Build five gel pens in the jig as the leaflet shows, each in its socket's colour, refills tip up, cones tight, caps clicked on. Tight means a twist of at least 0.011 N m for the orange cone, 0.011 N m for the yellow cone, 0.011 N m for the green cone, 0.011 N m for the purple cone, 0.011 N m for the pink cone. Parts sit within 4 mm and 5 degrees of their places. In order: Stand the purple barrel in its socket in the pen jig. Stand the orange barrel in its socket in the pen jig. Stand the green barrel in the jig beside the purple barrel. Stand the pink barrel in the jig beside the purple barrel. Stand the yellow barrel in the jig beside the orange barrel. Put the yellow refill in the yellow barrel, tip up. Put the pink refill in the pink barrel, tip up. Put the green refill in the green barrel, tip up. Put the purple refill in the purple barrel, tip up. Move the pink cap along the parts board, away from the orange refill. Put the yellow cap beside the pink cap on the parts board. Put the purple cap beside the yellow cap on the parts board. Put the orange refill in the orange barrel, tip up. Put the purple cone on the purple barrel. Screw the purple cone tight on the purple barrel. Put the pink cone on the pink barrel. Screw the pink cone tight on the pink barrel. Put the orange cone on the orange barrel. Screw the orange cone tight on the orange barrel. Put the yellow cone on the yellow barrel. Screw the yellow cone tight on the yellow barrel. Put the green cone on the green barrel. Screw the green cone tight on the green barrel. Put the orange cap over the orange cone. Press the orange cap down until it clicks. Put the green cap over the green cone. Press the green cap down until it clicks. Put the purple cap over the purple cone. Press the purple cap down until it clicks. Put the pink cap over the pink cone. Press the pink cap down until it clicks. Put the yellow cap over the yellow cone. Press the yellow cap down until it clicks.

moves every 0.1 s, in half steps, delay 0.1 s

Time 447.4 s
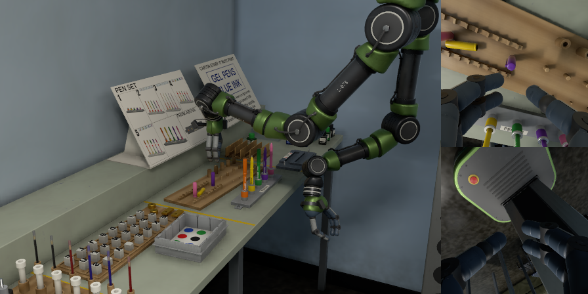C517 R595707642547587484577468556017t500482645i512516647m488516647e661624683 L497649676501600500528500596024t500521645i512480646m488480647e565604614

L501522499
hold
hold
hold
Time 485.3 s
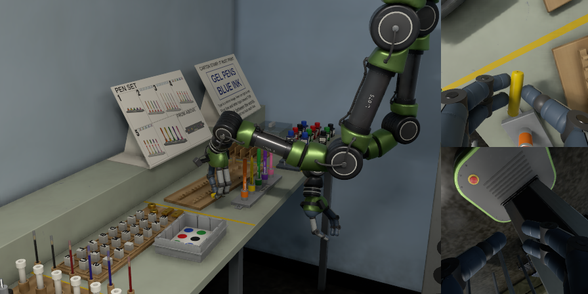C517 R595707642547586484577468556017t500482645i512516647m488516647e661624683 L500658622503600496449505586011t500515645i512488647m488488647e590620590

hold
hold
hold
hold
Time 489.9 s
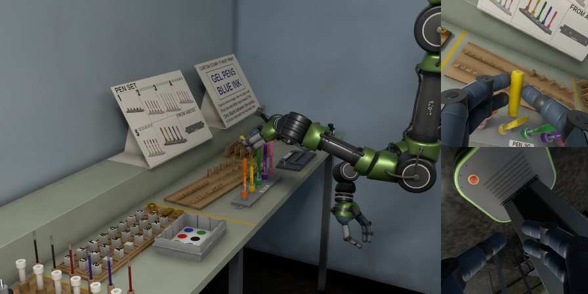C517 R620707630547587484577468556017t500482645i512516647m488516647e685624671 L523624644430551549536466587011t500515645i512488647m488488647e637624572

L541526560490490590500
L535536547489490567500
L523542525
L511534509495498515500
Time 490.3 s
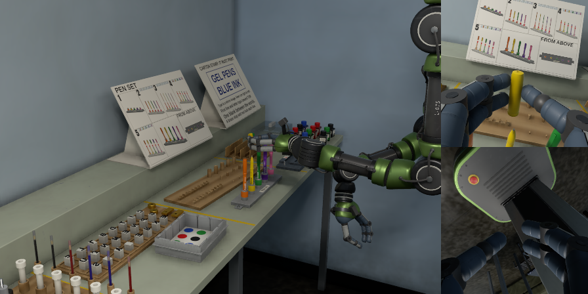C517 R620707630547586484577468556017t500482645i512516647m488516647e685624671 L530627655411504546545494589011t500515645i512488647m488488647e645623568

hold
hold
L501500499
hold
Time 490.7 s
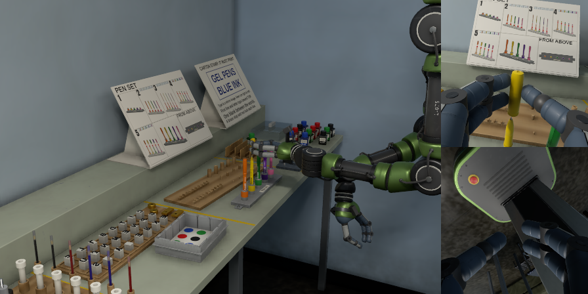C517 R620707630547587484577468556017t500482645i512516647m488516647e685624671 L531631656411499545545499589011t500515645i512488647m488488647e645623568

hold
L501510499500500503500
L500522500501500504500
L499532499
L500532500
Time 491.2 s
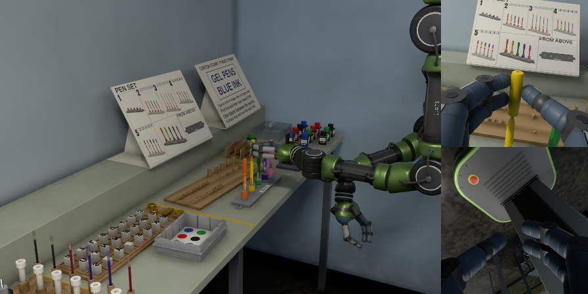C517 R620707630547587484577468556017t500482645i512516647m488516647e685624671 L531633656411498545545499589011t500515645i512488647m488488647e644623568

L501532499
L503532500
L503532500
L501530499
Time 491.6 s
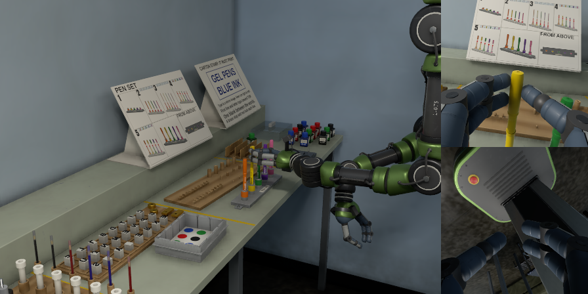C517 R620707630547587484577468556017t500482645i512516647m488516647e685624671 L531639656411497545545499589011t500515645i512488647m488488647e643623568

L501522499
hold
hold
hold
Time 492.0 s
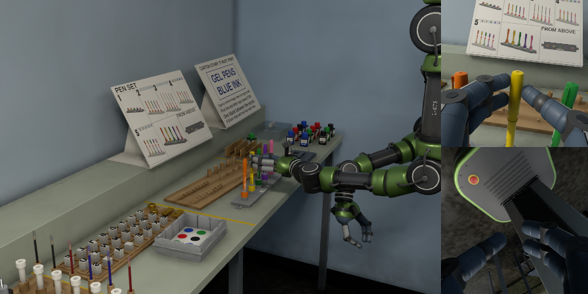C517 R620707630547587484577468556017t500482645i512516647m488516647e685624671 L531643656411497545545499589011t500515645i512488647m488488647e643623569

hold
Lt500499499i500501499m500501500
Lt500499500i500501500m500501500
Lt500502500i500498500m500498500
Lt500503500i500497500m500497500
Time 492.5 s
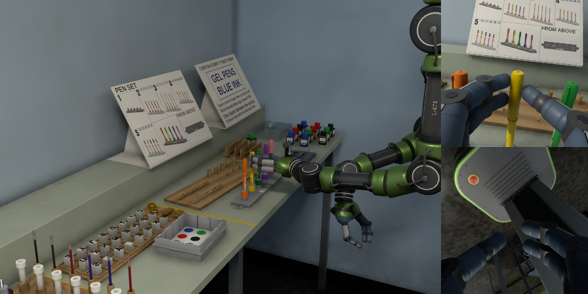C517 R620707630547587484577468556017t500482645i512516647m488516647e685624671 L531643656411497545545499589011t500516645i512488647m488487647e643623569

Lt500504500i500495500m500495500
Lt500505500i500492500m500493500
Lt500503500i500494500
Lt500502500
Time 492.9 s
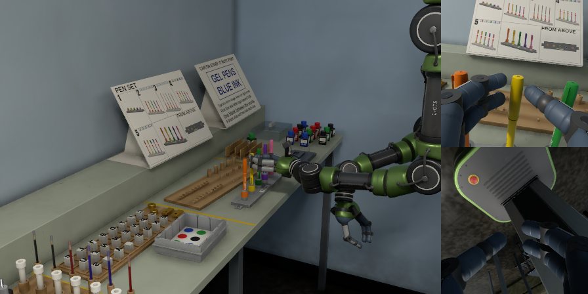C517 R620707630547587484577468556017t500482645i512516647m488516647e685624671 L531643656411497545545499589021t500520645i512482647m488482647e643623569

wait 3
L503498500
L510494496
L523490490
L538482482
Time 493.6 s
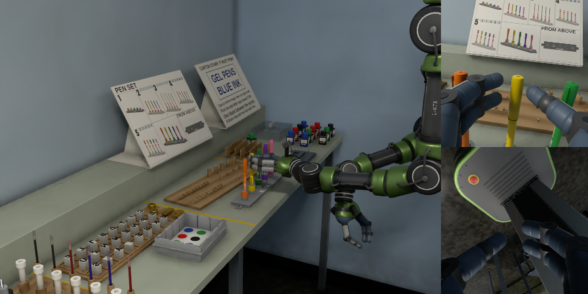C517 R620707630547587484577468556017t500482645i512516647m488516647e685624671 L531643656411497545545499589025t500521645i512480647m488479647e643623569

L548470478
L548462478
L539460483
L525468488
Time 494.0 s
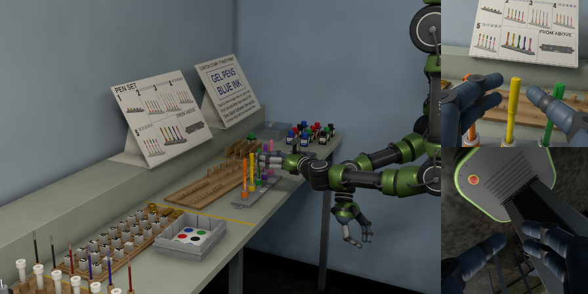C517 R620707630547587484577468556017t500482645i512516647m488516647e685624671 L537639652411497545545499589025t500521645i512480647m488479647e649623564

L513482493
L506492497
hold
hold
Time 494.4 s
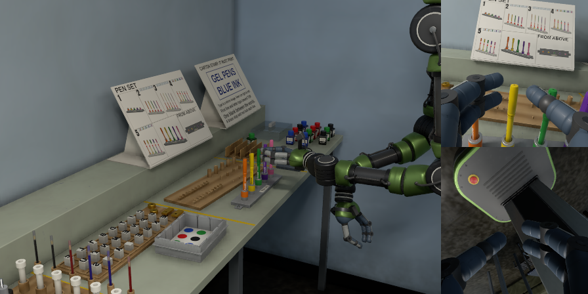C517 R620707630547586484577468556017t500482645i512516647m488516647e685624671 L540635651411497545545499589025t500521645i512480647m488479647e653622562

L506476503499508499500m500501500
L504454510496516490500
L492438527494524473500
L477438543491526454500
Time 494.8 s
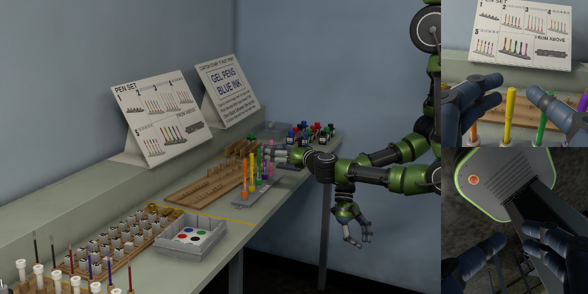C517 R620707630547586484577468556017t500482645i512516647m488516647e685624671 L541632652412498548548499588025t500521645i512480647m488480647e653622562

L465444554487526439500
L457458556483516426500
L451470556480506413500
L451480550476496406500
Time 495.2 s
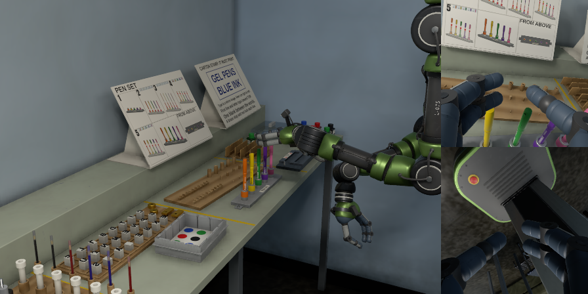C517 R620707630547587484577468556017t500482645i512516647m488516647e685624671 L537624659422522559558490581024t500521645i512480647m488480647e642623570

L457484539471482397500
L466488523465468391500
L478490496457448388500
L488494473451432390500
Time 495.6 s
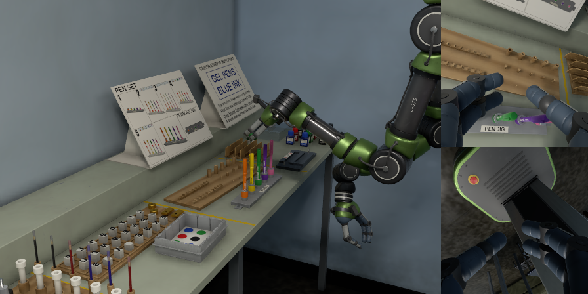C517 R620707630547587484577468556017t500482645i512516647m488516647e685624671 L529622667450573547540472587024t500521645i512480647m488480647e618620584

L499508452448424404500
L507524445452426424500
L509540457467448452500
L508544476481470477500
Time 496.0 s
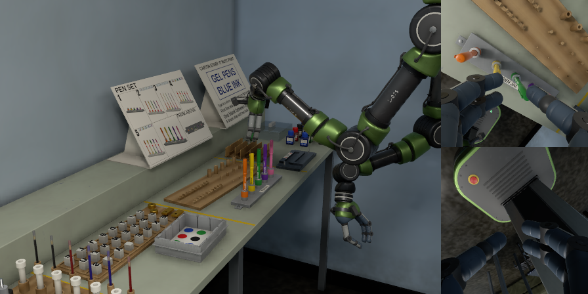C517 R620707630547586484577468556017t500482645i512516647m488516647e685624671 L528624660490599509489490599024t500522645i512480647m488480647e600611597

L506534492
hold
L503506500
hold
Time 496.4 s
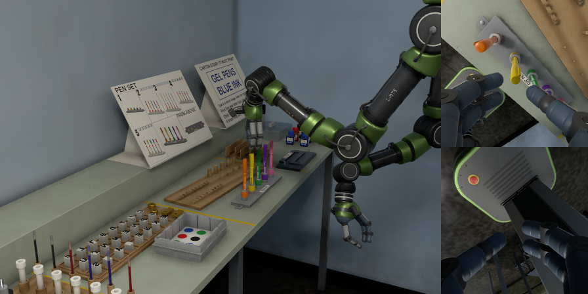C517 R620707630547587484577468556017t500482645i512516647m488516647e685624671 L529631657500600500476500597024t500522645i512480647m488480647e599611597

hold
hold
L501514499
L501530499500502500500
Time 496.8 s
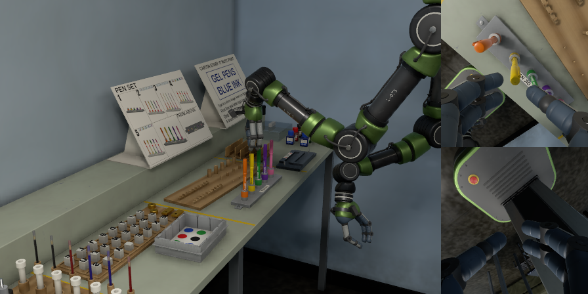C517 R620707630547586484577468556017t500482645i512516647m488516647e685624671 L529631657500600500476500597024t500522645i512480647m488480647e599611597

L501546499
L501552501
L501556501
L501560501
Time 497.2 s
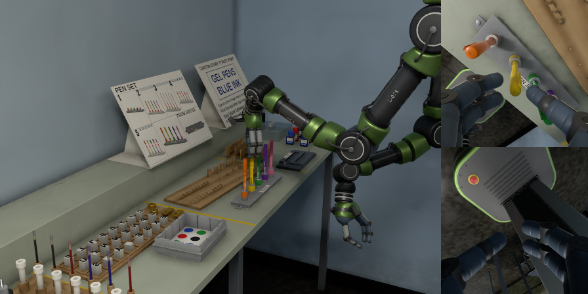C517 R620707630547587484577468556017t500482645i512516647m488516647e685624671 L529637657500600500477500597024t500522645i512480647m488480647e601612596

L501572499
L501584499
L503588497500500500500
L503582500
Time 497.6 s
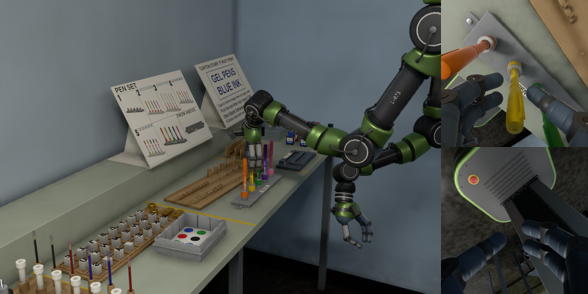C517 R620707630547587484577468556017t500482645i512516647m488516647e685624671 L528651657500600500477500597024t500522645i512480647m488480647e603614595

L503566500
L503548500
L503534500
L503528497
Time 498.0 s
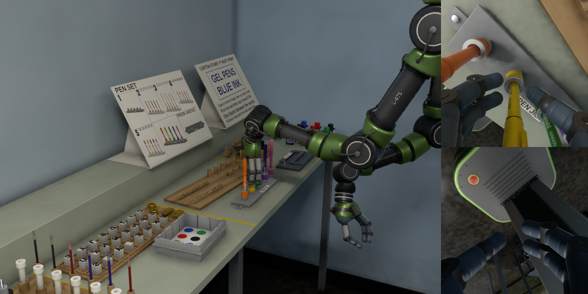C517 R620707630547587484577468556017t500482645i512516647m488516647e685624671 L528661657500600500477500597024t500522645i512480647m488480647e605615594

L504530496
hold
hold
L504526496
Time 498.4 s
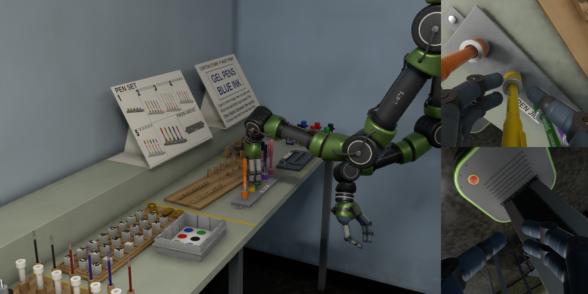C517 R620707630547587484577469556017t500482645i512516647m488516647e685623671 L528662658499600501477499597024t500522645i512480647m488480647e604614594

hold
hold
L506502495
L506474495
L504434496
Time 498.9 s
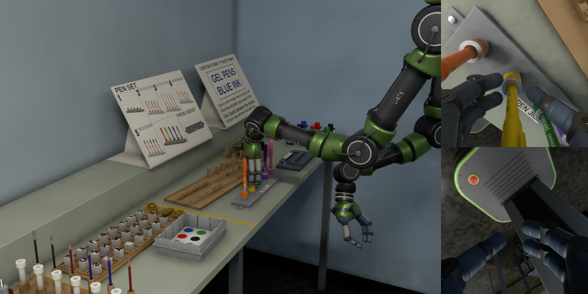C517 R620707630547587484577469556017t500482645i512516647m488516647e685624671 L528662658499600501477499597024t500522645i512480647m488480647e604614594

L501396499
L503370500
L504366499
L504366499
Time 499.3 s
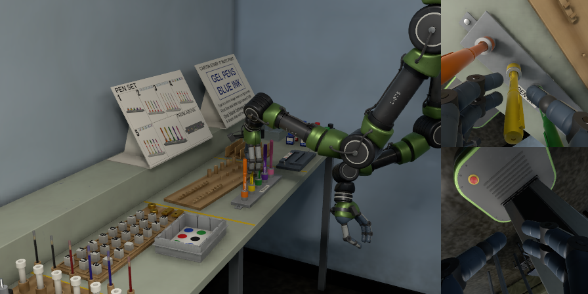C517 R620707630548586484577468556017t500482645i512516647m488516647e685624671 L528649657500600500477500597024t500522645i512480647m488480647e603614595

L506370497
L523384487
L545402478
L558430471
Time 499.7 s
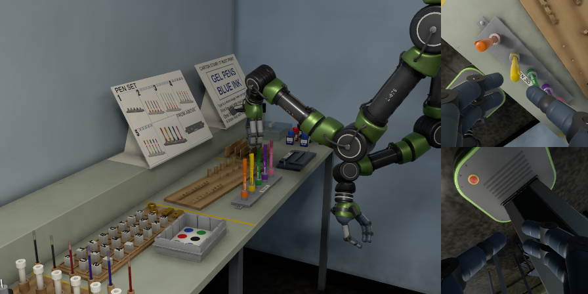C517 R620707630547587484577468556017t500482645i512516647m488516647e685624671 L529629657500600500477500597024t500522645i512480647m488480647e598610598

L556454473
L539476480
hold
hold
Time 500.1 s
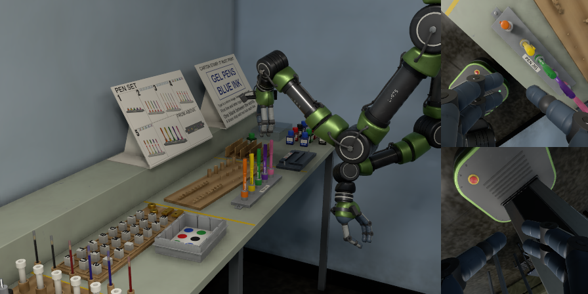C517 R620707630547587484577469556017t500482645i512516647m488516647e685624671 L538617652499600500477500597024t500522645i512480647m488480647e601612597

hold
hold
hold
hold
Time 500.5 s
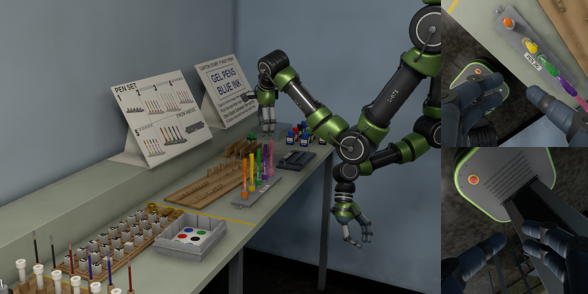C517 R620707630547586484577468556017t500482645i512516647m488516647e685624671 L538617652500600500477500597024t500522645i512480647m488480647e601612597

hold
hold
hold
hold
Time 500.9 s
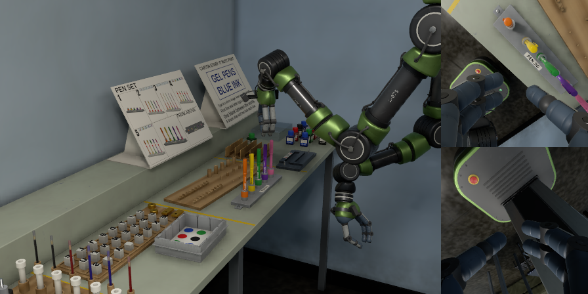C517 R620707630547587484577468556017t500482645i512516647m488516647e685624671 L538617652500600500477500597024t500522645i512480647m488480647e601612597

hold
hold
hold
hold
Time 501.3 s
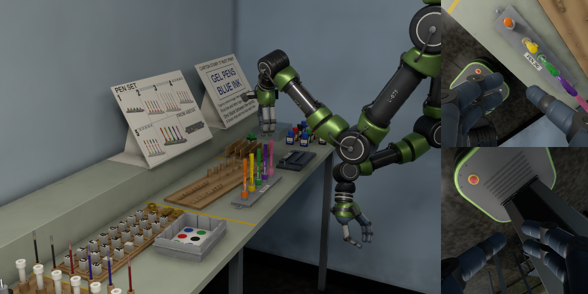C517 R620707630547587484577468556017t500482645i512516647m488516647e685624671 L538617652500600500477500597024t500522645i512480647m488480647e601612597

done
